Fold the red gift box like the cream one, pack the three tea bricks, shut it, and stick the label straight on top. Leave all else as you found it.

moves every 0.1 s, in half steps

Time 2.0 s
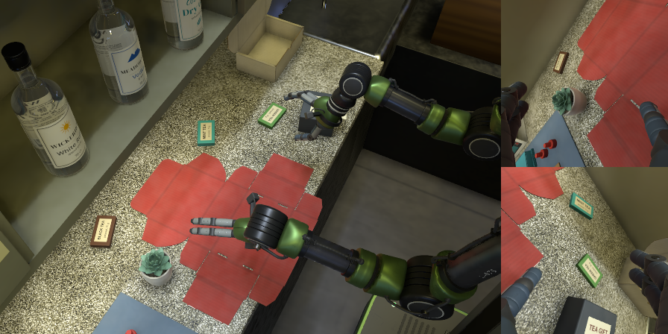C555 R532778489433562540480433571101t500441646i512559647m488559647e644742444 L480776398430562535571567522126t500573646i512428647m488428647e588742346

hold
hold
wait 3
R504498499 L504496499
hold
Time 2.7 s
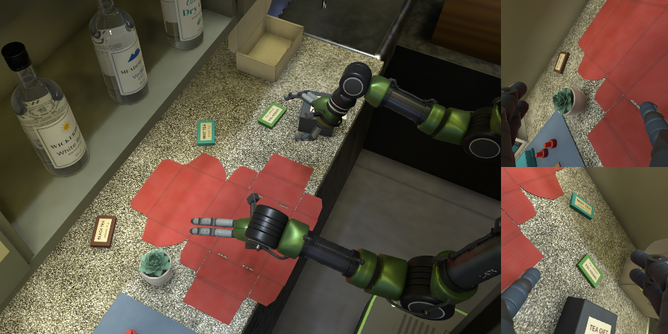C555 R532778489432562540480433571102t500440645i512559646m488559646e644742443 L480776398430562535570567522126t500573646i512428647m488428647e588742346

hold
hold
R501498499 B501501500
B506509501
B515522502
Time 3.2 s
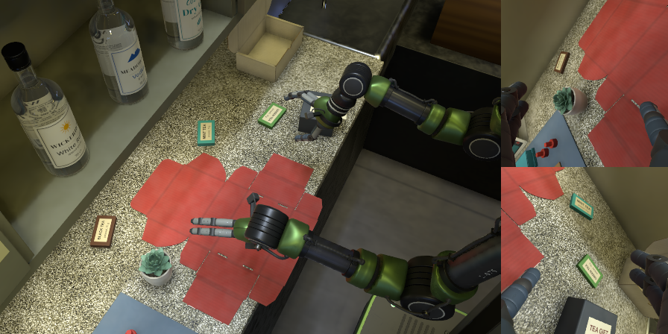C555 R531778489432562539480433571102t500440645i512559646m488559646e642742443 L480776397429562535570568522126t500573646i512428647m488428647e587742345

B523533503
B525538504
B523534504
L500500497 B516524502
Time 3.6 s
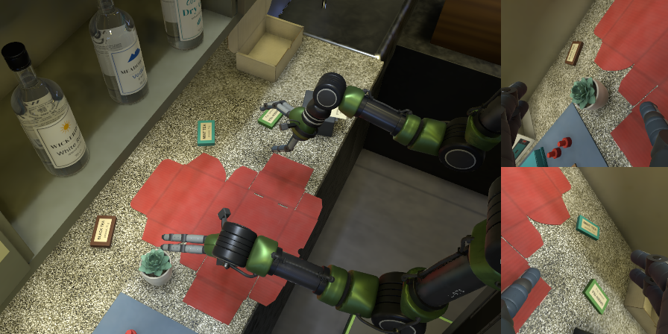C555 R511779478432562539479433571102t500440645i512559646m488559646e625742434 L461777386430562534570567523126t500573646i512428647m488428647e571742336

R515494505500500503500
hold
hold
hold
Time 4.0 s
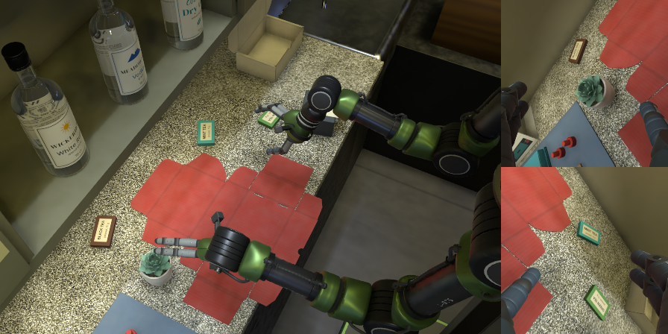C555 R512778478431561539480432571102t500440645i512559646m488559646e625742433 L461775386429562534570568523126t500573646i512428647m488428647e570742334

hold
hold
R488502492
hold
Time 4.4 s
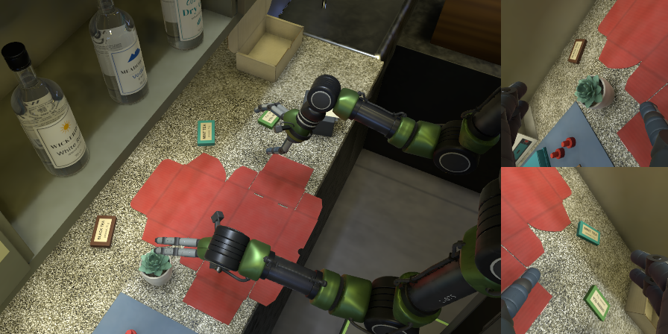C555 R510778477432562539479432571102t500440645i512559646m488559646e623742433 L459777385429562534570567523126t500573646i512428647m488428647e568742335

hold
hold
hold
hold
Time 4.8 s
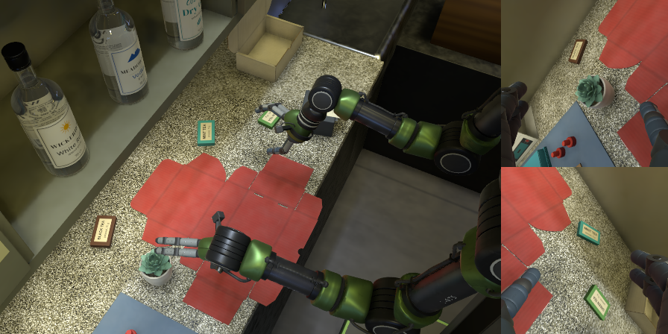C555 R511778477431562539479432571102t500440645i512559646m488559646e624742433 L461776385429562534570568523126t500573646i512428647m488428647e569742334

R489536518 L490524504494504514500
R480574535 L484546506488510525500
R477598546 L483560511483514535500
R478602547 L485560514481514536500
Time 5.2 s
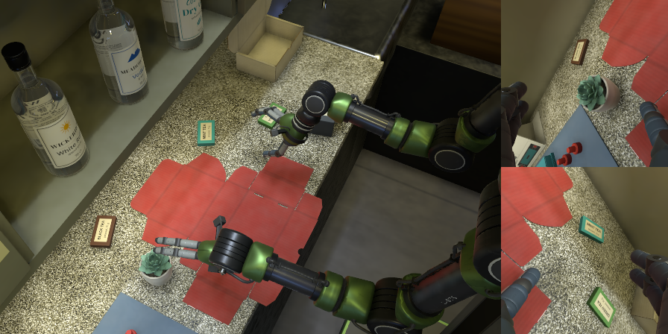C555 R508786481432562539479433571102t500440645i512559646m488559646e620741435 L458781386425557534564575517126t500573646i512428647m488428647e571742335

R482596546 L485562514480514537500
R487588539 L485560514480514537500
R493572522 L485562511481514536500
R503554506 L488560508483512532500
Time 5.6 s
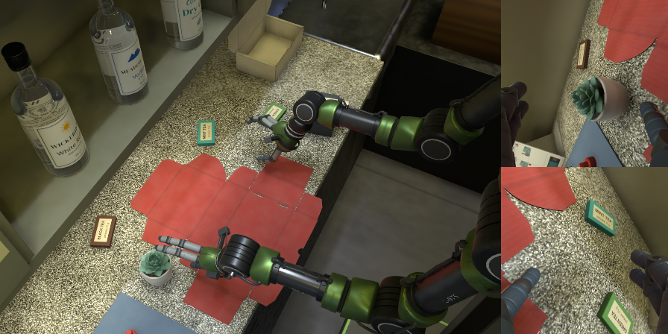C555 R504805490431561539480432571102t500440645i512559646m488559646e613739440 L454793389416541535544590500126t500573646i512428647m488428647e572742335

R513532493 L494556503489508521500
R520512490 L504548499
L513532493500502503500
R517506495499502499500t500494499 L523514492501500499500
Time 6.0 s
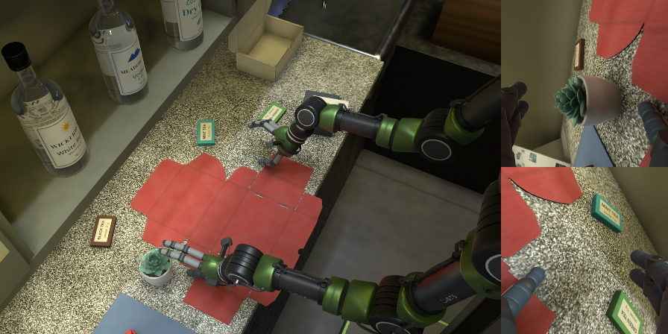C555 R506809488431561539480432571097t500445646i512559646m488559646e614739440 L454802389414534537535594495126t500571647i512428647m488428647e572742335

R530508503492504497500t500492499 L534508493503498492500
R549510509485508495500t500491498 L544506495509496483500t500505498
R563512515480510494500t500490498 L550506498512494478500t500507497
R567514520479510492500t500489498 L550506501512494475500t500509497
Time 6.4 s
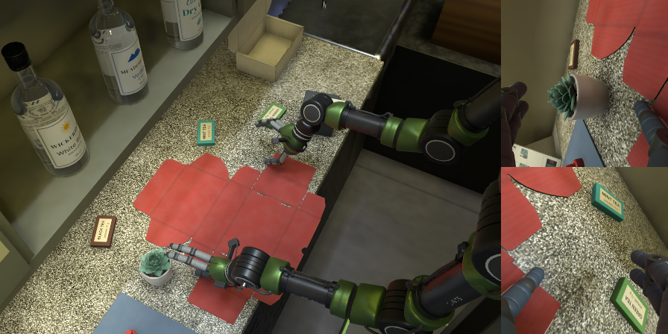C555 R512809490434565537482439577098t500444646i512559646m488559646e618740440 L460803388415538537541591500122t500567648i512428647m488428647e576743334

R566514521479512492500t500489498 L549508504512494475500t500510496
R563516521481510491500t500488498 L548508505511492476500t500511496
R563514518488508492500 L549512506511492476500t500512495
R562512514t500490498 L548512505511492474500t500513495
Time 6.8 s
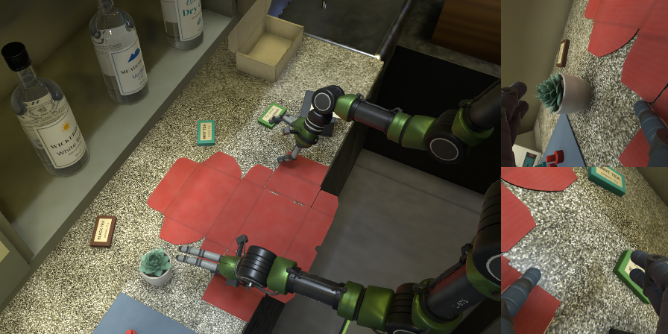C555 R522810494438572532486450585102t500440646i512559646m488559646e621741441 L468804389419547536553585508123t500567647i512428647m488428647e580744332

R552512509 L538514503511492474500t500514494
R539508505502500496500 L528510498511492476500t500515494i500501500m500501500
R524494497495506494500 L521492499506494483500t500516493
R509480483485512492500t500497499i500499500m500499500 L521474502505498490500t500508496i500503500m500503500
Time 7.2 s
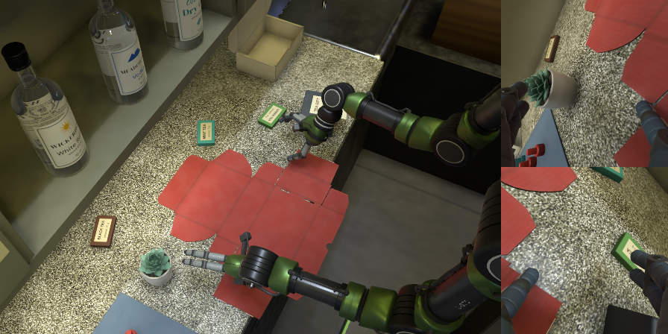C555 R529810495440573531487452587105t500437645i512559646m488559646e625742439 L472804389424555536563576516126t500571646i512429647m488429647e581744332

R494478452479522495500t500499500 L541474503506504495500t500496501i500504501m500504501
R487484417478528496500t500506501i500498500m500498500 L566484501510510496500t500480506i500510503m500510503
R485498392476530498500t500508502i500495501m500495501 L588496498513512496500t500469506i500520504m500520504
R482502383475532499500t500505500i500498500m500498500 L595500497514512498500t500500499i500500499m500500499
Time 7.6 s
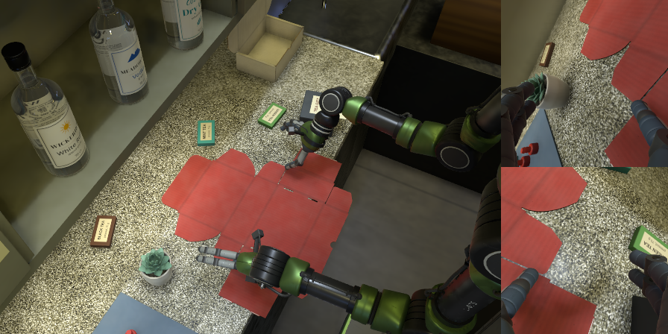C555 R527808483447580530500465594101t500439645i512557646m488557646e628743435 L482802390428555542566573517102t500558649i512439649m488439649e589745328

R482504383475532499500t500505501i500496501m500496501 L593504498514512498500t500506496i500497497m500497497
R482504386473532500500t500510501i500492501m500492501 L592506500514512498500t500507498i500494498m500494498
R482506386473532500500t500503500i500498500m500498500 L592506503513514496500t500487501i500508501m500508501
R481506387473532500500t500505500i500496500m500496500 L593506501511514498500t500497499i500502499m500502499
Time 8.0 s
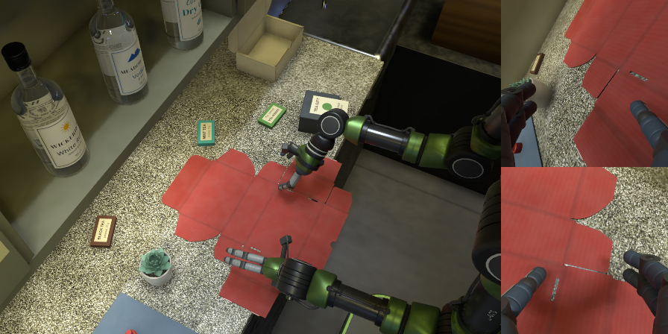C555 R524809462454585527520481596086t500448646i512551647m488551647e631744430 L499802391432553551568571518104t500559647i512439648m488439648e602744322

R482508389473530497500t500497499i500503499m500503499 L593506501511512498500
R481512393475528493500 L595506500514512498500t500502498i500500498m500500498
R477520404478518485500 L595506500514512498500i500503499m500503499
R475528420483508478500 L592504500514512498500t500496500i500504500m500504500
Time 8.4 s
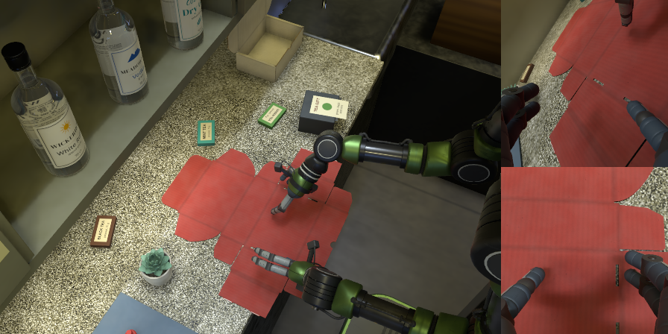C555 R521812443462590521536494593091t500445645i512553646m488553646e630744428 L516803391437549560571568518098t500557646i512442647m488442647e613741315

R481534450488500481500 L592506503513514496500t500496500i500505500m500505500
R491536476 L592506503513514496500t500492501i500506501m500506501
R499526493 L592506503513514496500t500497500i500503500m500503500
L592512503513512499500t500495500i500504500m500504500
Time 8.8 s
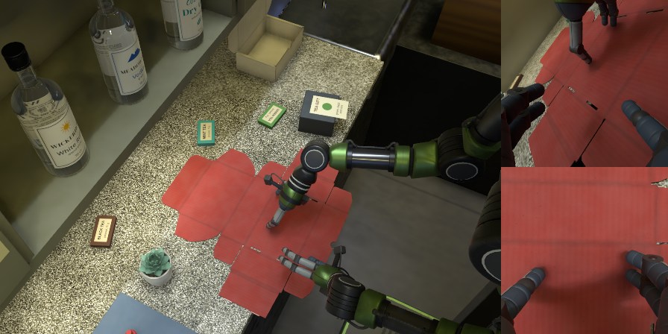C555 R518817436469594516536496593091t500446645i512554646m488554646e624742428 L533804392443545569574565518087t500551646i512448647m488448647e621737309

L580536513510508499500t500485499i500512500m500512500
L561560525507506499500t500498500i500502500m500502500
Rt500498501 L535568535t500504500
Rt500497501m500500501 L510562537
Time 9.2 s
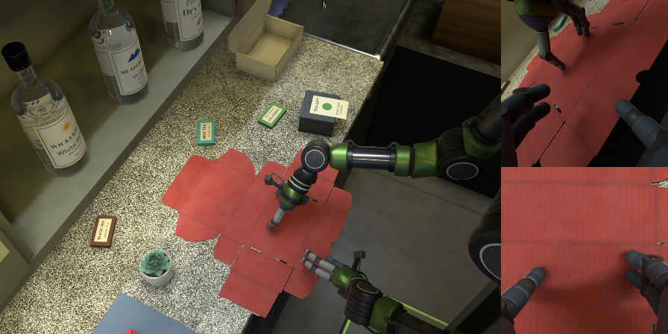C555 R518817436469594516536496593091t500446645i512554646m488554646e623742428 L545813396446542573574564518076t500545646i512452647m488452647e619736303

L484540536t500506500
Rt500496500 L466520531t500506500
L466504523t500506500
Rt500495500
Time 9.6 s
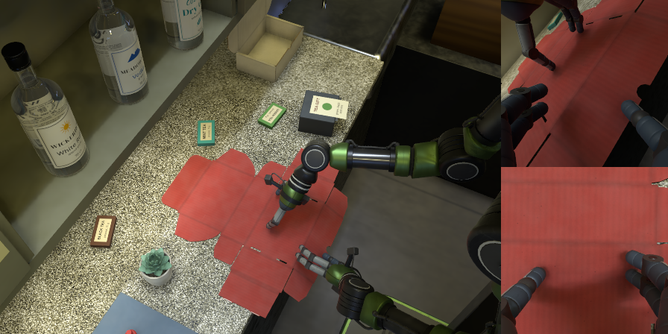C555 R518816436469594515536497593091t500446646i512554646m488554647e623742428 L542818401447542574575564518084t500552646i512451647m488451647e612739307

Lt500501500
Rt500495499
hold
Rt500495499 L497500500t500499500
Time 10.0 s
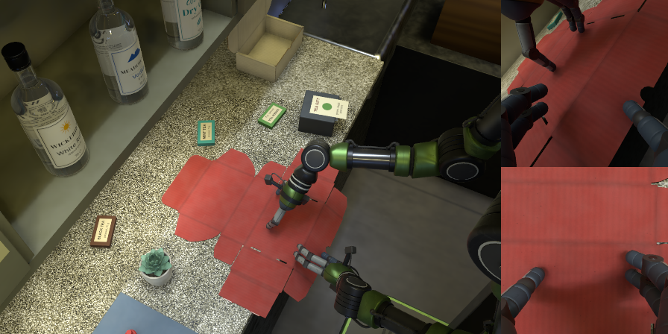C555 R518816436469594516536496593092t500445646i512554646m488554647e623742428 L541818401447543574575564517086t500553646i512451647m488451647e612740307

L514504492500500506500t500498500
Rm500501501 L533506483500500508500
R506514500 L549510474498500510500t500498500
L551512475500502511500
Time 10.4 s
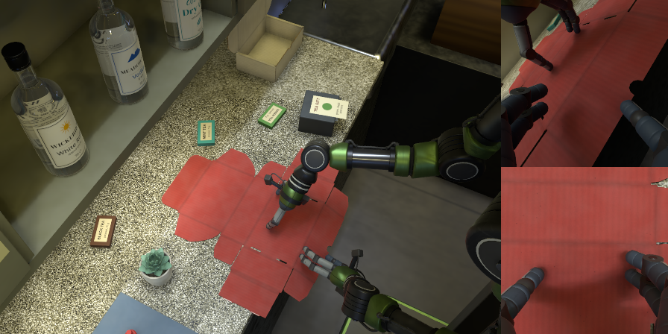C555 R518816436469594516536496593092t500445645i512554646m488554647e623742428 L546819399446541573573566517083t500550646i512451647m488451647e614738303

L530516486501502513500
Rt500496500 L503520500502502511500
Rm500501500 L480514510
L465504518503500500500
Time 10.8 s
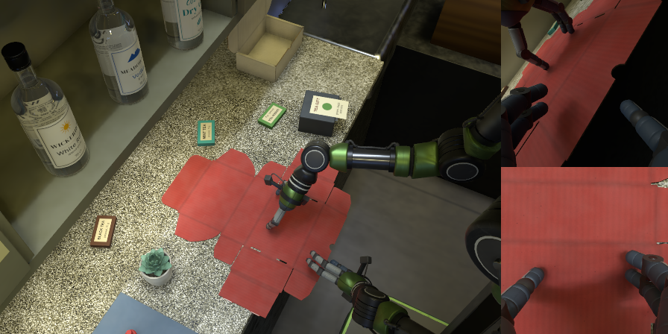C555 R518816436469594516536496593092t500445645i512554646m488554647e623742428 L548822398444537574569571517082t500550646i512451647m488451647e613738301

L459496521502500496500
Rt500496500 L461494520500498494500
L471494513
Rm500502500
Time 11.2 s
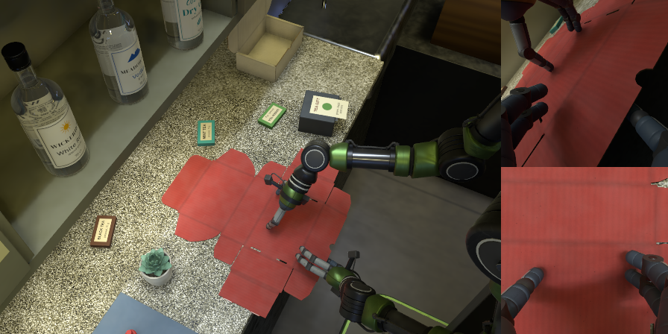C555 R518816436469594516536496593092t500444646i512554646m488554647e623742428 L542821401444537574570569518082t500550646i512451647m488451647e611740307

hold
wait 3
Rm500502500
L499502501
Rt500497499
